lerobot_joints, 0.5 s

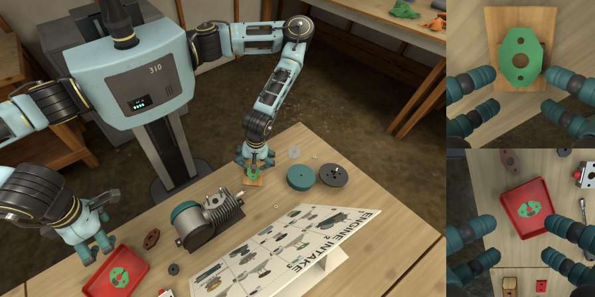R joints 119 67 -108 118 104 -92 50, 410 -265 217, 0 0 -100, 100 0 0, 39, tips 19 -28 112, 19 28 112, -19 28 112, -19 -27 112. L joints 98 59 -120 125 80 -69 115, 369 208 37, -1 0 -100, -67 -74 0, 40, tips 18 28 112, 19 -28 112, -19 -28 112, -19 28 112. Torso joints 653. Base. Camera 706 -87 723, -54 28 -79, 54 84 -7
{"right_j1.pos": 119.1, "right_j2.pos": 67.1, "right_j3.pos": -108.0, "right_j4.pos": 118.2, "right_j5.pos": 103.7, "right_j6.pos": -92.5, "right_j7.pos": 49.7, "right_grip.pos": 35, "right_thumb_x.pos": 18.5, "right_thumb_y.pos": -27.6, "right_thumb_z.pos": 112.1, "right_index_x.pos": 18.6, "right_index_y.pos": 27.6, "right_index_z.pos": 111.8, "right_middle_x.pos": -18.6, "right_middle_y.pos": 27.6, "right_middle_z.pos": 111.9, "right_ring_x.pos": -18.6, "right_ring_y.pos": -27.2, "right_ring_z.pos": 111.8, "left_j1.pos": 98.1, "left_j2.pos": 58.9, "left_j3.pos": -119.6, "left_j4.pos": 125.4, "left_j5.pos": 80.2, "left_j6.pos": -69.3, "left_j7.pos": 115.3, "left_grip.pos": 36, "left_thumb_x.pos": 18.4, "left_thumb_y.pos": 27.9, "left_thumb_z.pos": 112.2, "left_index_x.pos": 18.6, "left_index_y.pos": -28.2, "left_index_z.pos": 112.5, "left_middle_x.pos": -18.6, "left_middle_y.pos": -27.7, "left_middle_z.pos": 112.0, "left_ring_x.pos": -18.6, "left_ring_y.pos": 27.8, "left_ring_z.pos": 112.0, "t1.pos": 652.9, "forward.pos": 0.0, "left.pos": 0.0, "turn_left.pos": 0.0}

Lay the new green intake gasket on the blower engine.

{"right_j1.pos": 119.1, "right_j2.pos": 67.1, "right_j3.pos": -108.0, "right_j4.pos": 118.2, "right_j5.pos": 103.7, "right_j6.pos": -92.5, "right_j7.pos": 49.7, "right_grip.pos": 35, "right_thumb_x.pos": 18.5, "right_thumb_y.pos": -27.8, "right_thumb_z.pos": 112.2, "right_index_x.pos": 18.6, "right_index_y.pos": 28.1, "right_index_z.pos": 112.1, "right_middle_x.pos": -18.6, "right_middle_y.pos": 27.5, "right_middle_z.pos": 111.8, "right_ring_x.pos": -18.6, "right_ring_y.pos": -27.5, "right_ring_z.pos": 111.9, "left_j1.pos": 94.5, "left_j2.pos": 57.3, "left_j3.pos": -120.7, "left_j4.pos": 123.4, "left_j5.pos": 76.5, "left_j6.pos": -66.3, "left_j7.pos": 116.2, "left_grip.pos": 36, "left_thumb_x.pos": 18.4, "left_thumb_y.pos": 27.8, "left_thumb_z.pos": 112.1, "left_index_x.pos": 18.6, "left_index_y.pos": -27.7, "left_index_z.pos": 112.0, "left_middle_x.pos": -18.6, "left_middle_y.pos": -27.8, "left_middle_z.pos": 112.1, "left_ring_x.pos": -18.6, "left_ring_y.pos": 27.8, "left_ring_z.pos": 112.1, "t1.pos": 652.9, "forward.pos": 0.1, "left.pos": 0.0, "turn_left.pos": 0.0}
